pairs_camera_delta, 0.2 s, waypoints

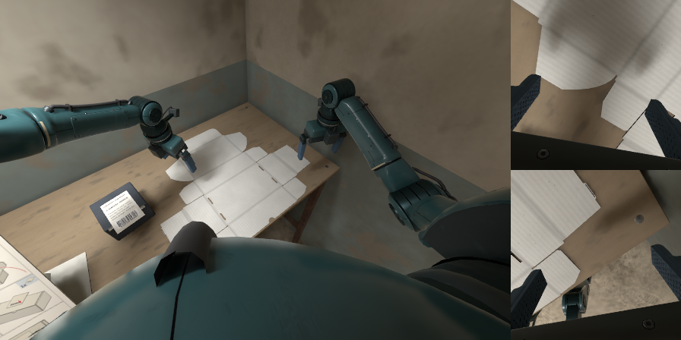R 203 -58 666, 0 63 78, 97 -20 16, 110. L -249 -28 662, 7 53 84, 87 38 -31, 110. Base. Camera 592, 0 -63 -78

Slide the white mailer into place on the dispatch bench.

R: position x=+0 y=+0 z=+0 | L: position x=-16 y=+8 z=-6 rotation rx=-3.6 ry=-1.8 rz=-1.1 | base forward=+0 left=+0 turn_left=+0.0
